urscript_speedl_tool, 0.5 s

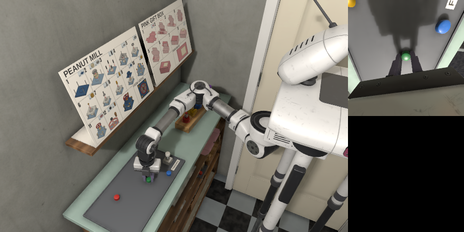R -106 991 744, 0 100 1, 99 0 -12, 24. Base. Camera 1015, 1 64 77, 100 -1 0

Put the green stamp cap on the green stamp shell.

speedl(in_tool([0.065, 0.023, -0.092, 0.00, 0.00, 0.00]), a=5)
rq_move(255)
set_base([0.000, 0.000, 0.000])
